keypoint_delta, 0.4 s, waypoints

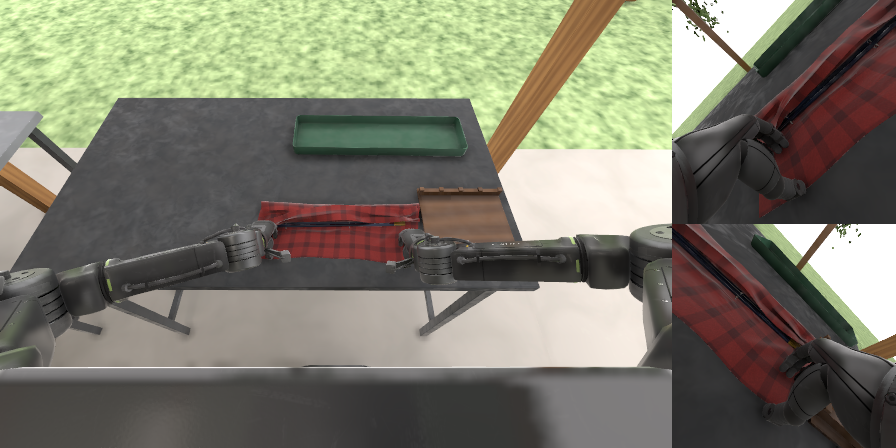R 171 651 302, 0 100 0, 0 0 100, 45, tips 13 10 104, 17 68 105, 4 68 105, -11 69 102, -23 71 92. L -164 651 325, 0 100 0, 0 0 -100, 46, tips 12 -10 105, 18 -68 105, 3 -69 105, -11 -69 102, -23 -71 92. Base. Head 0 59. Camera 664, 0 86 51, 100 0 0

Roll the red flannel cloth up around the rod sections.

R500495503500500495501501504t500500500i500501500m500500500r500500500l500500500 L500501500500499495500500504t500500500i500499500m500499500r500500500l500500500 B500500500
